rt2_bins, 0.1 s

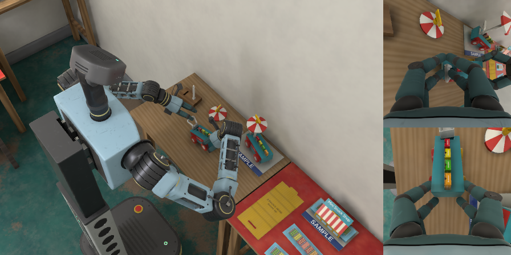R 448 -107 78, 1 44 -90, 100 -3 0, 49, tips 19 -31 130, 19 34 131, -19 27 131, -19 -25 131. L 460 55 98, 56 -50 -66, -4 -81 59, 0, tips 19 5 131, 19 -8 131, -19 -11 131, -19 8 131. Base. Camera -230 -840 1578, 35 46 -81, 78 -63 -2

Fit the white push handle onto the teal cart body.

0 128 128 128 128 128 128 178 128 128 128 128 128 128 128 128 128 128 128 128 128 129 127 123 131 127 255 128 128 128 128 128 128 128 128 128 128 128 128 128 128 128
